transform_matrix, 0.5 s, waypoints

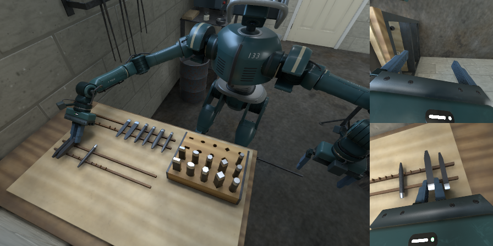R 695 -433 49, 69 13 -71, 19 -98 1, 15. L 379 420 114, 0 0 -100, 0 100 0, 110. Base. Camera 852 190 664, -58 -35 -74, -53 85 1
right matrix: 0.693 0.194 0.694 0.695 0.143 -0.981 0.132 -0.433 0.707 0.008 -0.708 0.049; gripper: 0.015
left matrix: -1.000 -0.001 -0.001 0.379 -0.001 1.000 0.000 0.420 0.001 0.000 -1.000 0.114; gripper: 0.110
base: 0.000 0.000 0.000

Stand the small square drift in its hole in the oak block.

right matrix: 0.495 0.411 0.765 0.664 0.469 -0.868 0.163 -0.372 0.731 0.278 -0.622 0.116; gripper: 0.000
left matrix: -1.000 0.000 0.000 0.378 0.000 1.000 -0.001 0.420 0.000 -0.001 -1.000 0.114
